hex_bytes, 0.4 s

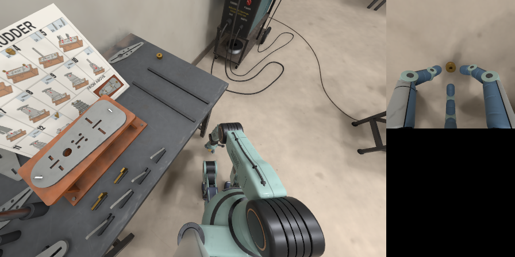R 165 1172 268, 2 99 -10, -68 -6 -73, 42, tips 0 -29 147, 25 15 147, -25 14 146. Base. Camera 1242, 0 93 37, 100 0 0

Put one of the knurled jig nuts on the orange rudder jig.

7EC8238E083F7BA7D7B45800800800800800800800800800800800800
